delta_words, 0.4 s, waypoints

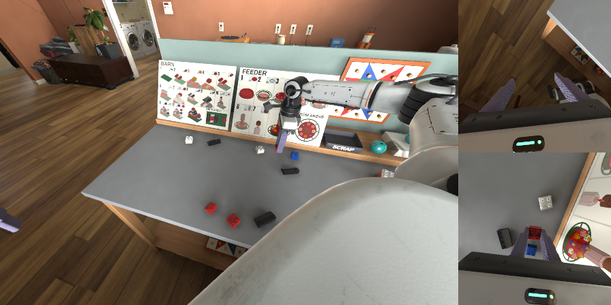R 219 461 519, 0 100 0, 16 0 99, 30. L -519 350 111, 0 100 0, 86 0 51, 106. Base. Head -37 44. Camera 514, 0 69 72, 100 0 0

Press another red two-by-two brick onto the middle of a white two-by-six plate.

R right 0 tipaway 0 close 30 L right 0 tipaway 0 B500500382
